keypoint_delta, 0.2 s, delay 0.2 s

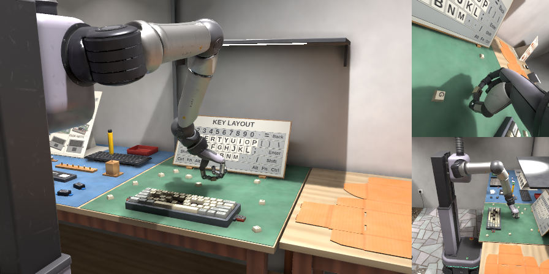R 23 389 1081, 0 100 1, 99 0 17, 6, tips 15 25 91, 16 50 92, 5 37 56, -8 35 50. Base. Camera 421, 0 22 97, 100 1 0

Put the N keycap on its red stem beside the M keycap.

R458491427512500516489500479t501504498i501497498m500500500r500500500 B500500500
